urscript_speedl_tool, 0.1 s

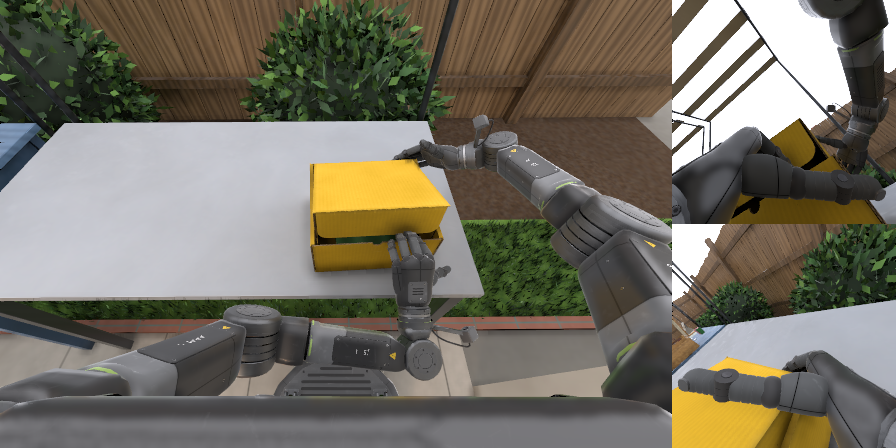R 179 505 516, -82 44 -37, -33 16 93, 84, tips 113 -4 66, 21 95 126, 4 95 126, -12 96 122, -28 97 106. L 158 483 294, -2 21 98, 1 98 -21, 50, tips 98 16 85, 22 -49 125, 4 -50 125, -12 -50 121, -28 -49 109. Base. Head 0 54. Camera 631, 0 82 57, 100 0 0

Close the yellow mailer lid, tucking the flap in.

speedl(in_tool([0.000, 0.000, 0.000, 0.00, 0.00, 0.00]), a=5) # right
rq_move(23) # right
set_thumb([-0.025, -0.014, 0.038]) # right
set_index([0.006, 0.022, -0.010]) # right
set_middle([-0.009, 0.008, -0.010]) # right
set_ring([0.000, 0.000, 0.000]) # right
set_little([0.000, 0.000, 0.000]) # right
speedl(in_tool([0.000, 0.000, 0.000, 0.00, 0.00, 0.00]), a=5) # left
rq_move(121) # left
set_thumb([0.000, 0.000, 0.000]) # left
set_index([0.000, 0.000, 0.000]) # left
set_middle([0.000, 0.000, 0.000]) # left
set_ring([0.000, 0.000, 0.000]) # left
set_little([0.000, 0.000, 0.000]) # left
set_base([0.000, 0.000, 0.00])
set_head([0.00, 0.00])
